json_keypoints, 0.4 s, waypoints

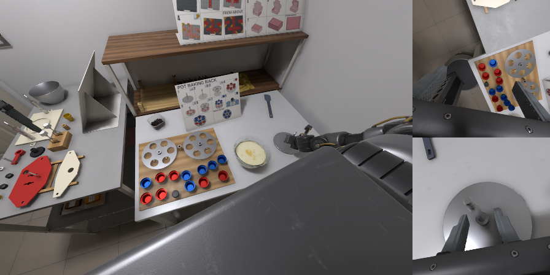R 338 -717 795, 47 -46 -75, -70 -71 -1, 42. L 460 300 1242, 0 0 -100, 72 -69 0, 110. Base. Head -26 54. Camera 116 -32 1512, 53 -25 -81, -43 -90 0
{"right": {"points": [281.8, -662.3, 885.0, 360.4, -694.9, 794.9, 316.6, -739.5, 794.5]}, "left": {"points": [459.6, 299.9, 1362.3, 506.8, 254.8, 1242.4, 413.3, 345.1, 1242.2]}, "base": [0.0, 0.0, 0.000], "head": [-0.449, 0.948]}

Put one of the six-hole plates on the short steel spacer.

{"right": {"points": [290.2, -645.6, 979.0, 368.9, -674.4, 887.6, 327.4, -721.1, 887.9]}, "left": {"points": [459.7, 300.2, 1362.2, 506.9, 255.1, 1242.3, 413.4, 345.4, 1242.0]}, "base": [0.2, 0.0, 0.000]}
